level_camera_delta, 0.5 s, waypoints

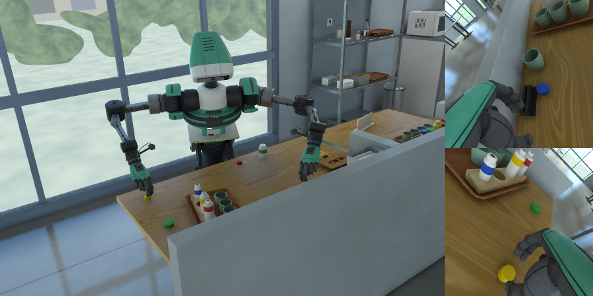R -393 869 1592, 0 100 0, 54 0 -84, 41, tips 15 19 124, 23 75 125, 7 75 125, -10 40 66, -21 39 60. L 326 824 1579, 1 100 0, 47 -1 88, 43, tips 15 -17 124, 23 -75 126, 6 -76 125, -10 -40 66, -22 -39 60. Base. Camera 913, -2 39 92, 100 6 0

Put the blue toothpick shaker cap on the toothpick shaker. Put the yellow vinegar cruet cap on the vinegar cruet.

R500500500500500500499t500500500i500500500m500500500r500500500l500499500 L419534457501527500500t500500500i500500500m500500500r500500500l500500499 B500500500
